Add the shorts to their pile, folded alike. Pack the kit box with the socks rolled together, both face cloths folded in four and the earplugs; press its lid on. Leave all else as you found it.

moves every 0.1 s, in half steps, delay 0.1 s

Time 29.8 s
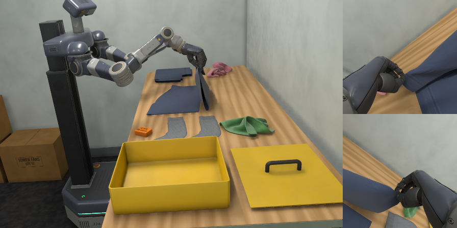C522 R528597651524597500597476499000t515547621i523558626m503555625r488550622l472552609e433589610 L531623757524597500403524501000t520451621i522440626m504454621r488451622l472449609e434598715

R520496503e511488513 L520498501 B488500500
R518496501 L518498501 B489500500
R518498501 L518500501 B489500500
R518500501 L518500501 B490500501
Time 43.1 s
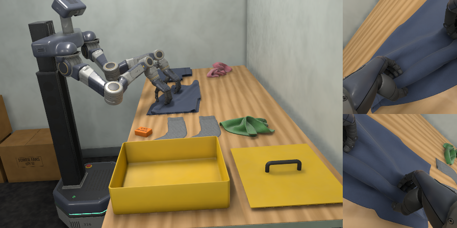C522 R474652682480598505595520475040t515519624i521574625m504574625r488575621l472577609e419615620 L486652726480598505405480525039t515480624i521426625m504426626r487425622l472423609e403608703

R474500508 L474498508
R474498508 L474498508
R474498506 L474500508e488500493
R474500506 L474500506
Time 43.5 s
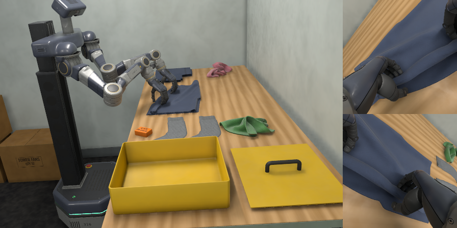C522 R469652683480598505595520475040t515519624i521574625m504574625r488575621l472577609e418616620 L481651727480598505405480525039t515480624i521426625m504426626r487425622l472423609e399610702

R474500508 L474498506
R474498508 L474498508
R476498507 L476500507
R484500505 L484500505
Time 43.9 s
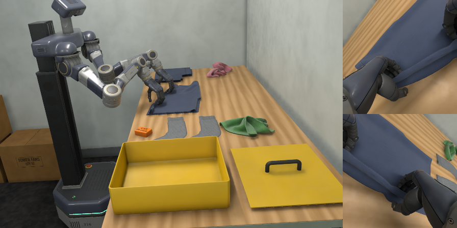C522 R463652684480598505595521475040t515519624i521574625m504574625r488575621l472577609e417618619 L476651728480598505405480525039t515480624i521426625m504426626r487425622l472423609e396610700

hold
hold
hold
hold
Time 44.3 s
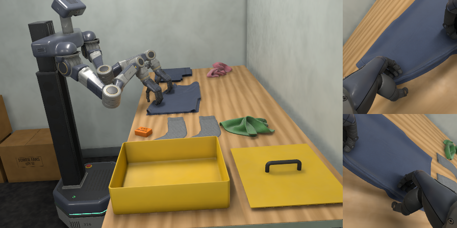C522 R461652684480598505595521475040t515519624i521574625m504574625r488575621l472577609e416618619 L474652728480598505405479525039t515480624i521426625m504426626r487425622l472423609e394611699

hold
R498498502
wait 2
L496498502
R488498505 L486498505
R476496507e500498498 L476496507
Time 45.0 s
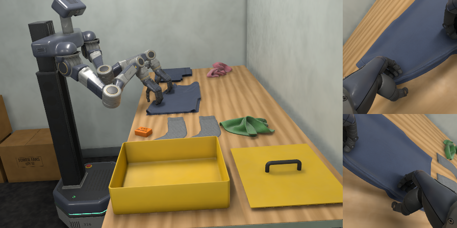C522 R461652685480598505595521475040t515519624i521574625m504574625r488575621l472577609e416618619 L474651729480598505405479525039t515480624i521426625m504426626r487425622l472423609e394611699

R470490508 L473490510
R474482506 L475482509
R482474505500496500500 L481474511500504498500
R490468507500492498500 L487466511498506498500e506480494
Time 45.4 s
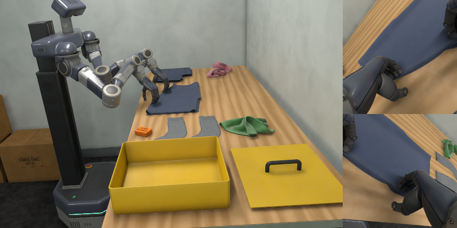C522 R456649686480598505595520475040t515519624i521574625m504574625r488575621l472577609e416618619 L468649730480598506405480525039t515480624i521426625m504426626r487425622l472423609e392611698

R494466508500488496500 L489464513498508496500
R496466508500486494500 L491466517498512494500
R496464508498484492500 L491466517498512494500
R496464508498484494500 L493464516498512494500
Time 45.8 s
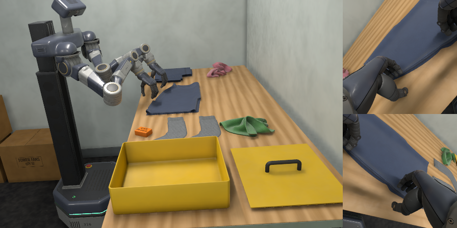C522 R455642687483599503597517484040t515519624i521574625m504574625r488575621l472577609e418615619 L466641733484599505407484533039t515480624i521426625m504426626r487425622l472423609e393608698

R496464508500486494500e508478496 L495464516498512494500
R498466508500488494500e509464489 L495468516498510494500
R498468508500488494500e511452489 L497470516498510496500
R496472508500488496500e508464492 L499472514498508496500
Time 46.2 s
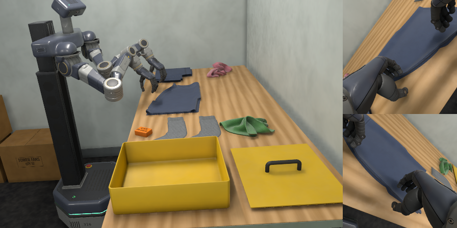C522 R455634688488599501599512494040t515519624i521574625m504574625r488575621l472577609e420609618 L466634736489599505409488540039t515480624i521426625m504426626r487425622l472423609e396605698

R498482506 L499484510
L496494504500502500500
hold
hold
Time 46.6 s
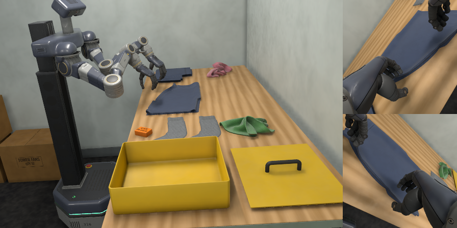C522 R455631689489599500599511499040t515519624i521574625m504574625r488575621l472577609e421605617 L466631738490599505411489543039t515480624i521426625m504426626r487425622l472423609e399603699

hold
B506499500
B517499500
B530498501
B539497501
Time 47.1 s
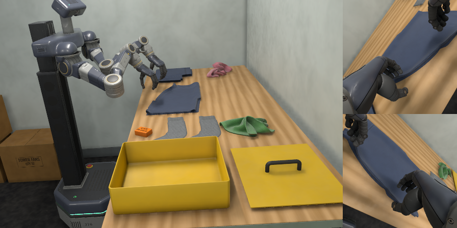C522 R457631689490599500599510498040t515519624i521574625m504574625r488575621l472577609e424605617 L468631737491599505410490543039t515480624i521426625m504426626r487425622l472423609e402603699

B546496501
B549496500
B550496501
B546496501
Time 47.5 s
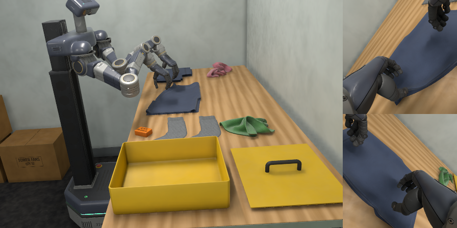C522 R478632687489599500599511499040t515519624i521574625m504574625r488575621l472577609e444605615 L488632736490599505410489543039t515480624i521426625m504426626r487425622l472423609e422603697

B540497501
B531497500
B521498500
hold
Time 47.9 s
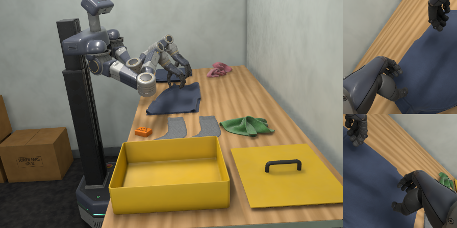C522 R496632686489599500599511499040t515519624i521574625m504574625r488575621l472577609e462605613 L506632735490599505410489543039t515480624i521426625m504426626r487425622l472423609e439603695

hold
hold
hold
hold
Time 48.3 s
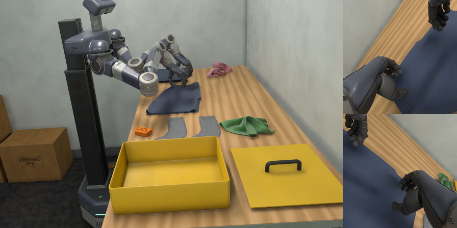C522 R497631686489599500599511499040t515519624i521574625m504574625r488575621l472577609e464605613 L507631734491599505410489543039t515480624i521426625m504426626r487425622l472423609e441603695

hold
hold
hold
hold
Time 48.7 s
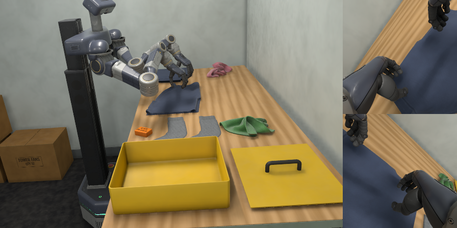C522 R498631686489599500599511499040t515519624i521574625m504574625r488575621l472577609e464605613 L508631734490599505410489543039t515480624i521426625m504426626r487425622l472423609e442603695

hold
R507500520500492500500 L494500508500506500500
R514502539500482498500 L491502515498512498500
R517502549502478498500 L489502519498514498500
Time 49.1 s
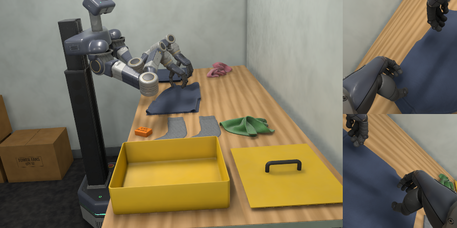C522 R498631687489599500599511501040t515519624i521574625m504574625r488575621l472577609e464605614 L508631735490599505411489545039t515480624i521426625m504426626r487425622l472423609e442603696

R517502551502478498500 L487502519498514498500
R517502553502476498500 L485502519498514498500e517490509
R519502555502474496500 L487502521498516498500t500501500e518482507
R519502557502474496500 L487502519498518498500e521482509
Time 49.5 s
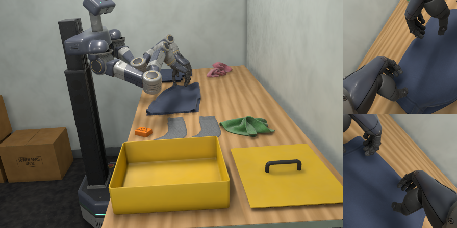C522 R503632698490600499598510519040t515519624i521574625m504574625r488575621l472577609e468604620 L505632739492600504416491554039t515480624i521426625m504426626r487425622l472423609e445603698

R519502559502474498500 L485502521498518498500e521484509
R522500561502472498500 L485502521498516498500e521474509
R522500561502472496500 L485502523498516498500e523466511
R522502561502472496500 L485502523498518500500e525466513
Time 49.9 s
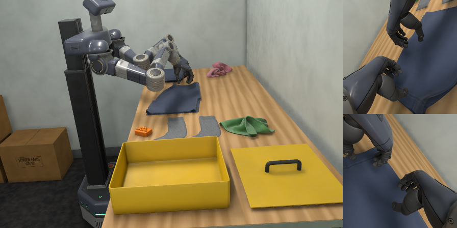C522 R508633711492600498592508539040t515519624i521574625m504574625r488575621l472577609e472603628 L503633743495600504424493565040t515481624i521426625m504426626r487425622l472423609e449598699

R524504561502472496500m500501500 L485502523498518498500i500499500e525466515
R524502563504472498500 L485504521498520498500e523468515
R522502563504472498500 L485502521498520498500e523464515
R522502561502470496500 L485502523498518498500e523464517
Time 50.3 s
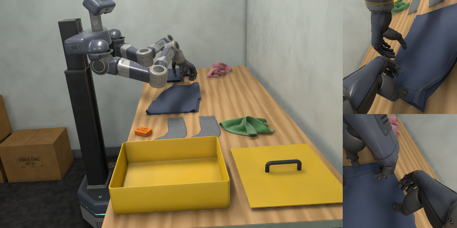C522 R513634725494600498581506558040t515519624i521574625m504575625r488575621l472577609e475602637 L500634748496600503434495575041t515481624i521425625m504426626r487425622l472423609e454590702

R522502561502470496500e504496526 L485502523498518498500e523470521
R522500561502472496500e507490550 L485502521498518498500e521476523
R519502559502474498500t500499500i500501500r500501500l500501500e505496556 L485502519498516498500m500499500r500499500l500499500e523484521
R519502557502474498500e501496552 L487502519500516498500e521486519
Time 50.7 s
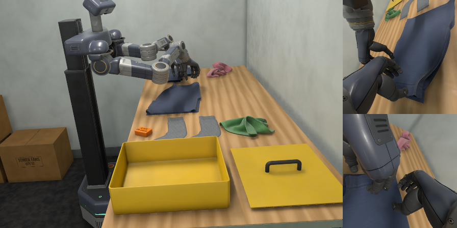C522 R518634738497600498566503575041t515519624i521574625m504575625r488575621l472577609e477600648 L497634752498600502445498584041t515481624i521425625m504426626r487425622l472423609e459584707

R519504553502476496500 L487502519500516500500e519488525
R519500551502476496500 L487502519498516500500e519490523
R517500547502478498500 L487502517498514498500e517490523
R517500545502478498500 L487502515498514498500e515490521
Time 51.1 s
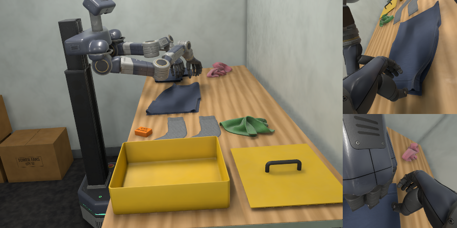C522 R523635750499600499551502586042t515518624i521575625m504575625r488576621l472578609e477599660 L495635756499600501456499590041t515481624i521425625m504425626r487424622l472422609e463581711

R514502539502480498500 L489500515500512498500e513492519
R507500524502488498500 L492500508500508500500e509492514
hold
hold
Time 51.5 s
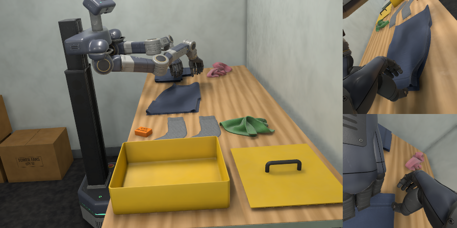C522 R526636759499600500539501592042t515518624i521575625m504575625r488576621l472578609e475596671 L493636760500600500464500593041t515481624i521425625m504425626r487424622l472422609e466578715

R498500496
hold
hold
hold
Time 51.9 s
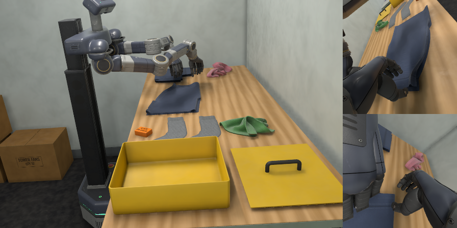C522 R527636759500600500539500592042t515518624i521575625m504575625r488576621l472578609e475596671 L493636759500600500464500593041t515481624i521425625m504425626r487424622l472422609e466578715

R498498496
hold
hold
hold
R494512496 L500512498e500494500
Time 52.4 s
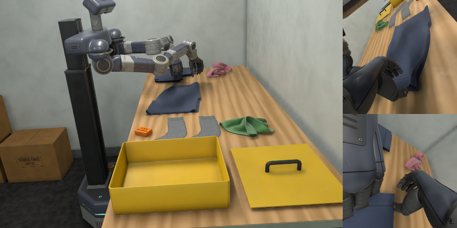C522 R527636759500600500539500592042t515518624i521575625m504575625r488576621l472578609e475596671 L493636759500600500464500593041t515481624i521425625m504425626r487424622l472422609e466578715

R492526492 L502526496498500498500e502482506
R493534490 L502534496e505478512
R493536490 L502536496496500498500e507480514
R494538492 L502536496496500498500e509484518
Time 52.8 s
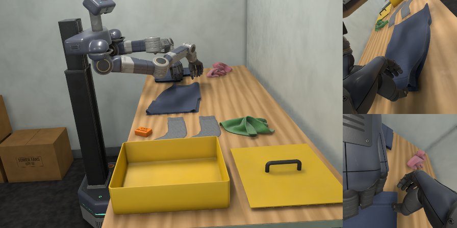C522 R526641758500600500539500592042t515518624i521575625m504575625r488576621l472578609e475600669 L493641759500600499464501593041t515481624i521425625m504425626r487424622l472422609e466575716

R492538492 L502536496496500498500e509486516
R494534492 L502534496498500498500e509498516
R494528492 L502528496498500498500
R496516494 L500516498
